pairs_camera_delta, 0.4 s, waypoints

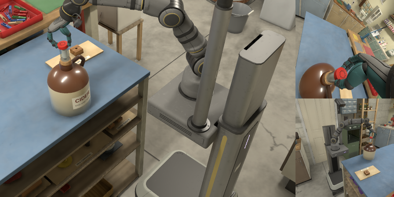R -314 -198 1326, 8 70 71, -100 6 5, 32, tips 13 13 104, 18 58 105, 4 58 105. Base. Camera 1099, 5 -72 -70

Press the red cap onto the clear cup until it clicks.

position x=+4 y=+3 z=+3 rotation rx=+0.1 ry=-4.0 rz=+4.1 grip=-15 thumb thumb_x=+2 thumb_y=+24 thumb_z=-6 index index_x=-1 index_y=-14 index_z=-4 middle middle_x=+0 middle_y=-9 middle_z=-3 | base forward=+0 left=+0 turn_left=+0.0
